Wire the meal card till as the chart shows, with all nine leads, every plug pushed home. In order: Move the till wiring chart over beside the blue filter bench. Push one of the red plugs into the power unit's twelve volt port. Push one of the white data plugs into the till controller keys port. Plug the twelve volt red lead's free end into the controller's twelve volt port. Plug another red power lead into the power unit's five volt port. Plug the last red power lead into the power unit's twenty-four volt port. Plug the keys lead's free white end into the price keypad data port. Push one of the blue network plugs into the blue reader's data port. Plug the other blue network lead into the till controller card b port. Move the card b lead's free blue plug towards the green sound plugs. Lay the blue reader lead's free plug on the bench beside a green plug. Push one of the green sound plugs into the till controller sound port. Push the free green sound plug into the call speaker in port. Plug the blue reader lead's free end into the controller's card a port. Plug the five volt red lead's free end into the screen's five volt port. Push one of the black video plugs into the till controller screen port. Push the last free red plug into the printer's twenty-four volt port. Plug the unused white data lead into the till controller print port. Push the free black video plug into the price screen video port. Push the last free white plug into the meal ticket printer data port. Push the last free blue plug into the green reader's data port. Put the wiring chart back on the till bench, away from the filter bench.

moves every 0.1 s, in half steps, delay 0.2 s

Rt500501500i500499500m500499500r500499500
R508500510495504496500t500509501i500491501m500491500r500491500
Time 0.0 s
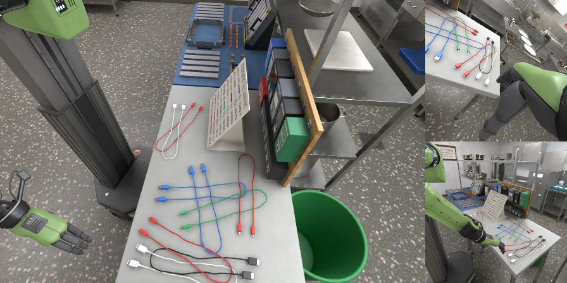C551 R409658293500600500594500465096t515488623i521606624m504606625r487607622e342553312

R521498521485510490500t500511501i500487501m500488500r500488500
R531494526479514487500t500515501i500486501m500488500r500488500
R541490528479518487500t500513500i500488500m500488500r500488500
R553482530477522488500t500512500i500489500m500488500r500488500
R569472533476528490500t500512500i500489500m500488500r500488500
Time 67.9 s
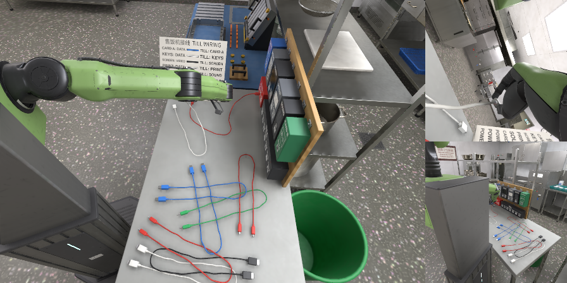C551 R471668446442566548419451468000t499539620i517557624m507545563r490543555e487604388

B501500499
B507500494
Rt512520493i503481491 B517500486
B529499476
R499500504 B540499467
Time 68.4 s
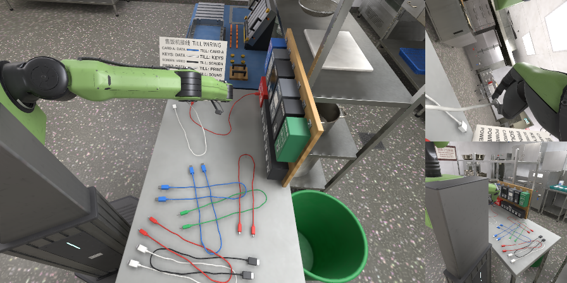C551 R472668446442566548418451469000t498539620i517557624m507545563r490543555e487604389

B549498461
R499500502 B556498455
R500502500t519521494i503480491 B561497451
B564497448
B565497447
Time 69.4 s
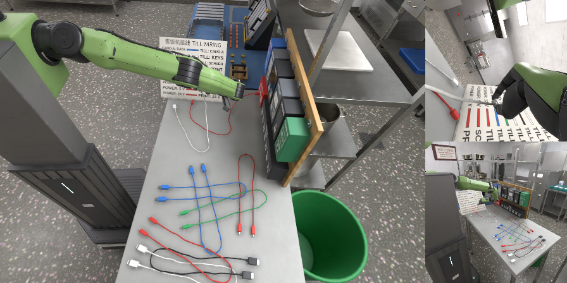C551 R491668465462566565413451499000t500537621i517556624m507545563r490543555e486604405

Rt515525492 B528499478
R499498497 B517499486
R499498497 B506499494
B500500491
B499500479
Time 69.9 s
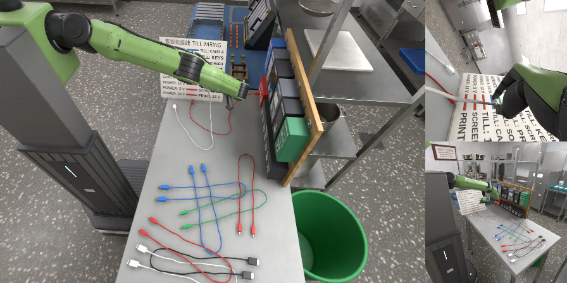C551 R498668469468566568413451507000t500537622i517556624m507545563r490543555e487604410

B499500464
R501500498 B500500453
B500500444
R500498498502502500500t514525491 B500500437
R498498498 B500500431
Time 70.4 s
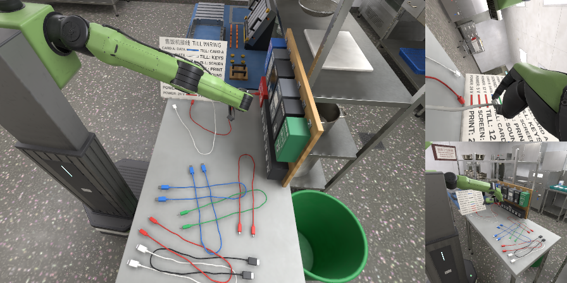C551 R505668449478566572415451519000t500537622i517556624m507545563r490543555e486604393

R498500498 B500500426
B500500424
B500500424
B500500426
B500500431
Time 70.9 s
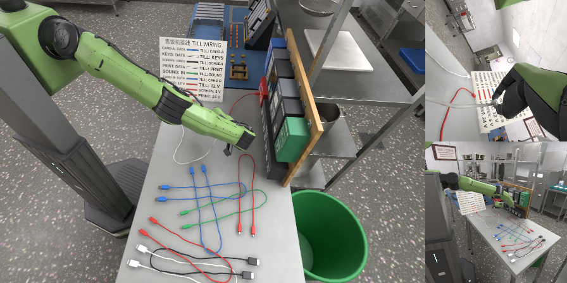C551 R510668408499565576424451542000t499537621i517556624m507545563r490543555e477604359

Rt513524492 B500500438
B500500446
B500500456
B500499467
R501500504 B499499480
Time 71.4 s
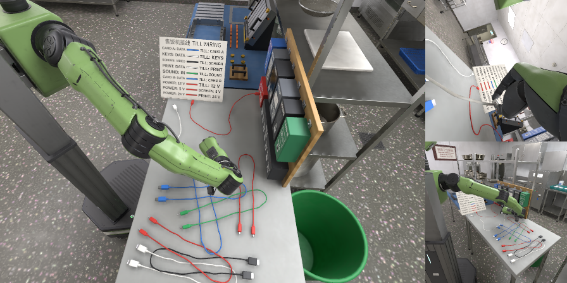C551 R507668375516565574435451558000t498538621i517555624m507545563r490543555e463604335

B499499492
R500498504498498501500
hold
hold
hold
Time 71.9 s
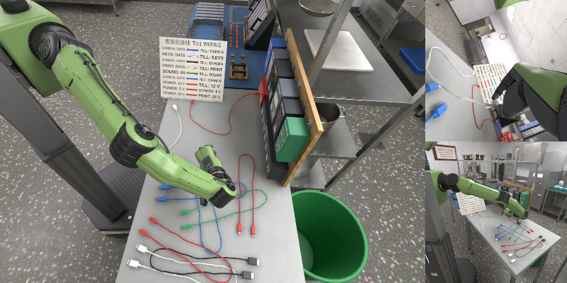C551 R505668370518566573437451560000t497538621i517555624m507545563r490543555e460603331

hold
R518508523500510500500 B500500500
R537516545497520499500
R549520558497526499500
R552520561497530499500
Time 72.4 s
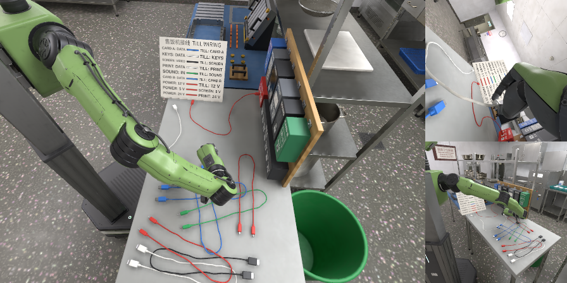C551 R509670375523566571441452565000t497539621i517555624m507545563r490543555e460605332

R552518561498530501500t520524492i504479490
R552516561498532501500
R553514558500532500500
R550512555500532500500
R549510554500532500500
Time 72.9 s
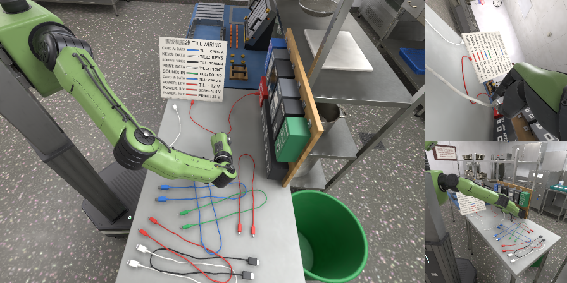C551 R523674389540568562460452578000t497539621i517554624m507545563r490543555e460609333

R547508552500534500500
R543508549501534502500
R540508546503534501500
R537506545503534501500
R532506543501534502500
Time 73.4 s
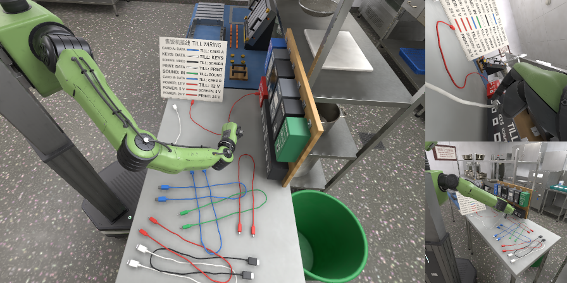C551 R537677404558568546489451587000t497538621i517554624m507545563r490543555e458618336

R530504542501534504500
R527504541501534504500
R524504538500534504500
R522504534500534506500
R523504532502534506500
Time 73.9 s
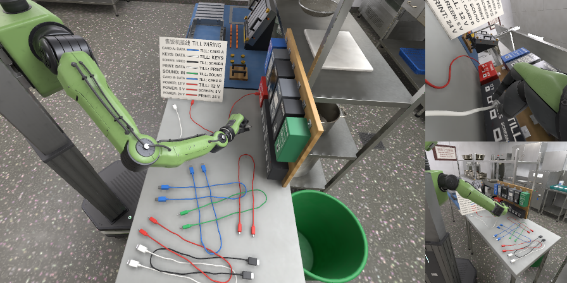C551 R545678414567570526519451585000t497538621i517554624m507545563r490543555e456628341

R525506531502532506500
R530508527501526502500
R534510521502518499500
R522508513502510499500
R509502505
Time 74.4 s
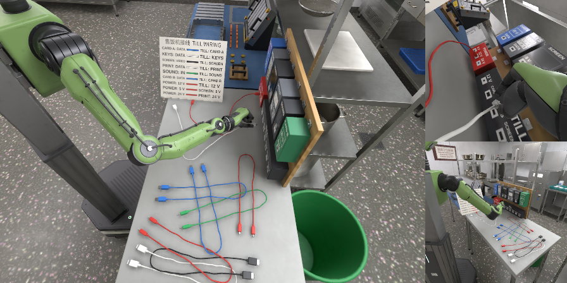C551 R553680421569572509542450576000t497538621i517554624m507545563r490543555e455639353

hold
hold
R489496494493496499500
R475494486483492496500
R468494480476488494500
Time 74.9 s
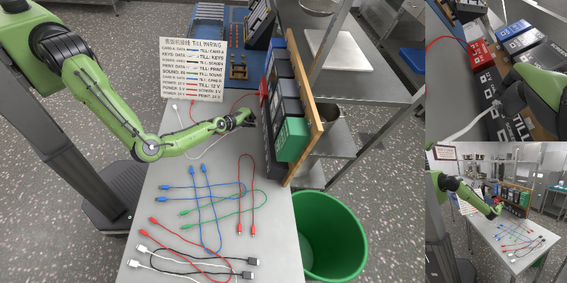C551 R553680421569572508542451577000t497538621i517554624m507545563r490543555e455640353

R466496479474486493500
R464498480472486494500
R465500482471486492500
R467502481472484494500
R468502478472484494500
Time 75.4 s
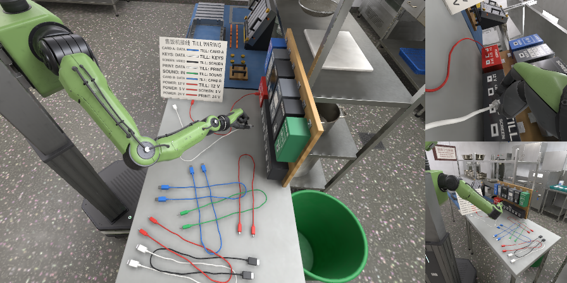C551 R545679416573569500530468590000t497538621i517554624m507545563r490543555e454633345

R468504478472484494500
R470506480472484494500
R474508483474484493500
R477512486478484494500
R482524488484488493500
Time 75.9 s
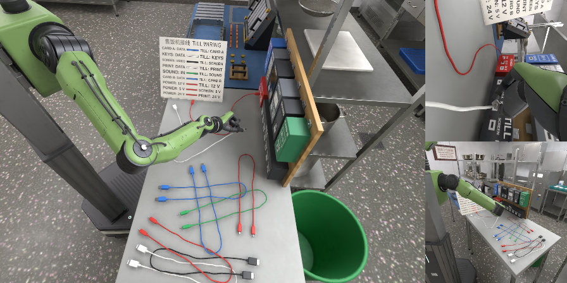C551 R537681410578562493513494599000t497538621i517554624m507545563r490543555e455622336

R487536490491492495500
R493528494497496497500
hold
hold
hold
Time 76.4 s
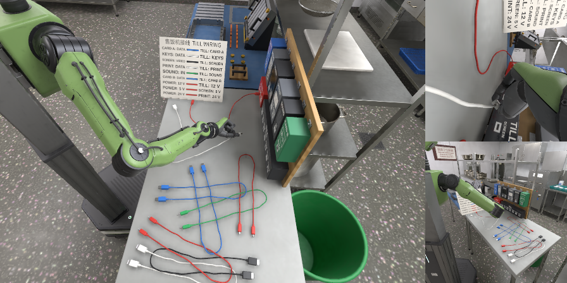C551 R534687408581559494506502600000t497538621i517554624m507545563r490543555e452626336

R498502501
R498506501
R501510502501498497500
R501512502
R500512500
R500512500
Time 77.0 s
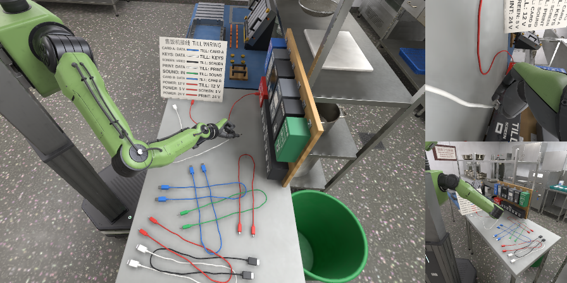C551 R534688408582558495505501600000t497538621i517554624m507545563r490543555e450628337

R500510500499500498500
R500510500
R500510500502500499500
R501510502
R498512501
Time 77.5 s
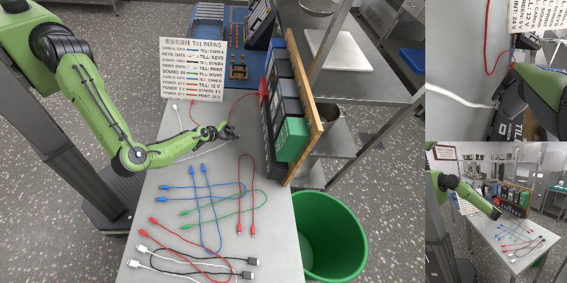C551 R534692408582557495505501600000t497538621i517554624m507545563r490543555e448632338

R498512501
R500510500499500498500
R500508500
R500508500
R500506500
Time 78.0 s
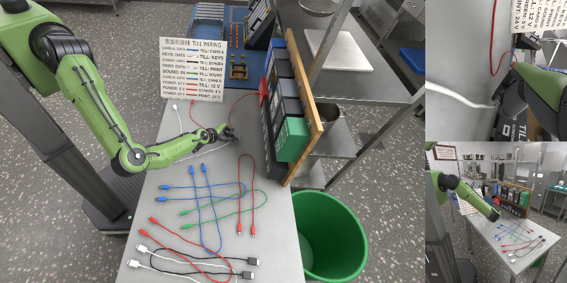C551 R534694408583556495505500600000t497538621i517554624m507545563r490543555e447635340

R500506500
R501504502500502500500
R501502502
R498502501
hold
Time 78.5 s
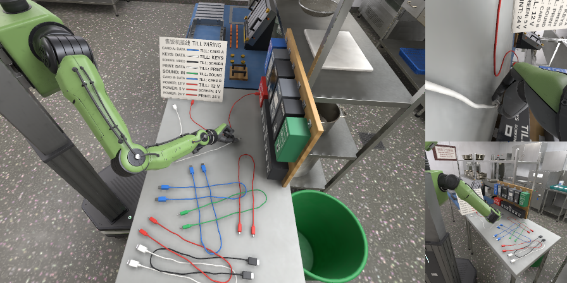C551 R534696408583556495506500600000t497538621i517554624m507545563r490543555e446636340

hold
Rt514517496i503485494
Rt504505500i501496499
Rt500499500i500501500
Rt500498500i499503500
